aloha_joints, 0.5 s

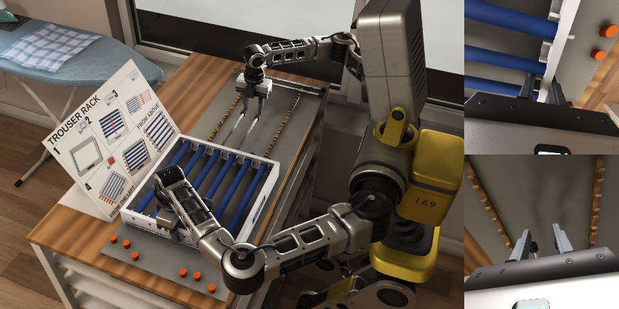R joints 90 48 -89 86 90 -90 -52, 505 -269 57, 0 1 -100, -100 0 0, 42. L joints 84 50 -82 85 86 -93 35, 503 287 48, 0 0 -100, 0 100 0, 24. Torso joints 380. Base. Camera 67 906 1063, 29 -65 -70, -92 -39 -2
[1.466, 0.868, -1.439, 1.487, 1.500, -1.616, 0.608, 0.22, 1.563, 0.839, -1.552, 1.496, 1.568, -1.576, -0.912, 0.38, 0.380, 0.000, 0.000, 0.000]

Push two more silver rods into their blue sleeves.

[1.466, 0.869, -1.439, 1.490, 1.499, -1.616, 0.610, 0.00, 1.569, 0.619, -1.561, 1.495, 1.571, -1.574, -0.692, 0.38, 0.380, 0.000, 0.000, 0.000]
